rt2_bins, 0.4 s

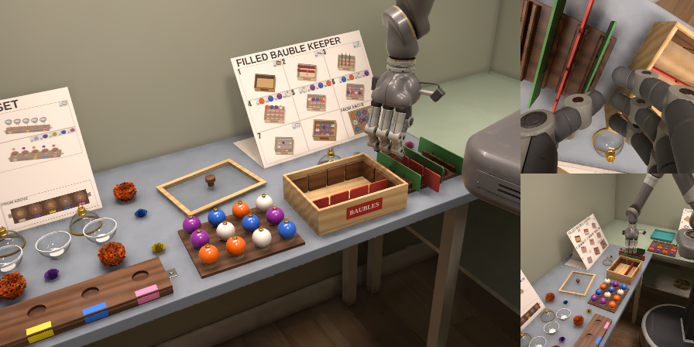R 462 -67 906, -2 8 -100, -17 98 8, 6, tips 0 -16 176, 30 14 178, 0 14 178, -30 14 178. Base. Camera -213 811 1455, 70 -51 -49, -62 -78 -7

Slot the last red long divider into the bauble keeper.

0 129 98 124 127 128 77 244 128 128 128 128 128 128 128 128 128 128 128 128 128 128 128
